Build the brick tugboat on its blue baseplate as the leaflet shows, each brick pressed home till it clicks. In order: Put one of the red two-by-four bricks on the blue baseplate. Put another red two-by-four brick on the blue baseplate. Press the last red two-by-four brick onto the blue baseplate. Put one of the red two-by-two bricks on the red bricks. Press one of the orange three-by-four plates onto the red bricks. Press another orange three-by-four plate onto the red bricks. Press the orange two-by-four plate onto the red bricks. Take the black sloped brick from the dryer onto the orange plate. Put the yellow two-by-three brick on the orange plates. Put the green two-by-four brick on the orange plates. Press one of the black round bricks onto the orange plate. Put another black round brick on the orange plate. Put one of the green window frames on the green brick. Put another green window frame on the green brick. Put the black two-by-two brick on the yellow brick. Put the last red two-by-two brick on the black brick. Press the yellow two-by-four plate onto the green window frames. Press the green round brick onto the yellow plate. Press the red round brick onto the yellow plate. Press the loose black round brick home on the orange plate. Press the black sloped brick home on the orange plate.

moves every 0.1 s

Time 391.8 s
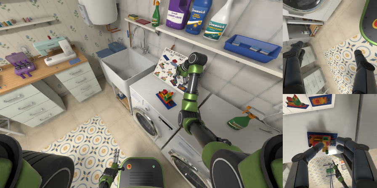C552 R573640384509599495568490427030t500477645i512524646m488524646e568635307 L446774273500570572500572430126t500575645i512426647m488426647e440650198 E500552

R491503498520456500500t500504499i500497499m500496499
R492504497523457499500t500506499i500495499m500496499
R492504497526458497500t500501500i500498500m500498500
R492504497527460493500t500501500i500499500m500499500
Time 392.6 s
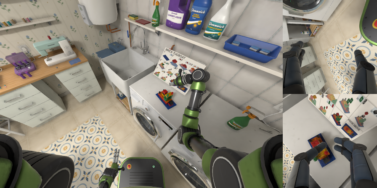C552 R568643384506580559599486509018t500483644i512519645m488517646e567649289 L446774273500570572500572430126t500575645i512426647m488426647e440650199 E500552

R494504498525470470500t500498501i500500501
R494504498522472466500m500502501
R494503498518473463500
R495502498515474461500
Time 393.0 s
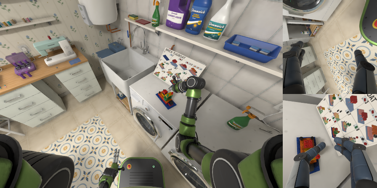C552 R566644385510559580578445531021t500480645i512519646m488519647e563654280 L446774274500570572500572430126t500575645i512426647m488426647e440650199 E500552

R496502498512474460500
R497502499509474459500
R497502499507474459500
R497501499503473458500
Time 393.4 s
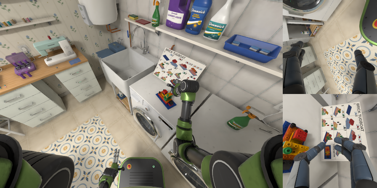C552 R565644385508545589532414540022t500480645i512519646m488519647e559656275 L446774274500570572500572430126t500575645i512426647m488426647e440650199 E500552

R497501499500473458500
R497500499497474458500
R497500500495474459500
R497500500491474459500
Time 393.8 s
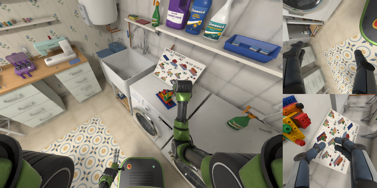C552 R564644385502545589474414544022t500480645i512519646m488519647e557656274 L446774274500570572500572430126t500575645i512426647m488426647e440650199 E500552

R497500500488474460500
R497500500485473461500
R497500501483473463500
R496499501480472465500
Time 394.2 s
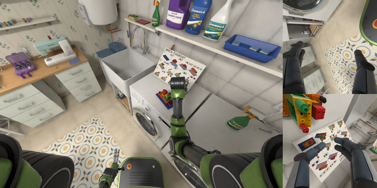C552 R563645385499560580427445541022t500480645i512519647m488519647e555654279 L446774274500570572500572430126t500575645i512426647m488426647e440650199 E500552

R496500501477472467500
R495500501474471470500
R495500502472470473500
R494500502470468478500
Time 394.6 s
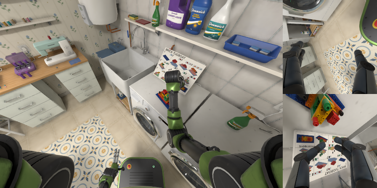C552 R561646386499582557403485521022t500480645i512519647m488519647e552650288 L446774273500570572500572430126t500575645i512426647m488426647e440650199 E500552

R493500503469466483500
R494501503469464489500
R494502503469463494500
R494502503470461499500
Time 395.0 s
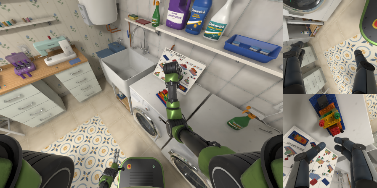C552 R559647386494597522402498482022t500480645i512519647m488519647e551643299 L446774273500570572500572430126t500575645i512426647m488426647e440650199 E500552

R493502503472460501500
R493502502478457502500
R492503502485455502500
R489505501492453501500
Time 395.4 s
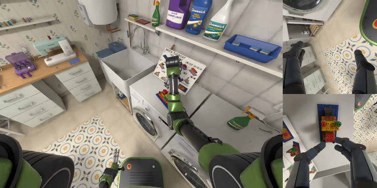C552 R556648386489599492423487438022t500480645i512519647m488519647e552636307 L446774273500570572500572430126t500575645i512426647m488426647e440650198 E500552

R484507502497456501500
R471518503500468500500
R459528506
R459537505
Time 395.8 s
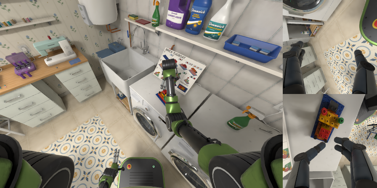C552 R546655388493599487449485415022t500480645i512519647m488519647e550638305 L446774273500570572500572430126t500575645i512426647m488426647e440650199 E500552

R469537504
R484526501
hold
R499503499
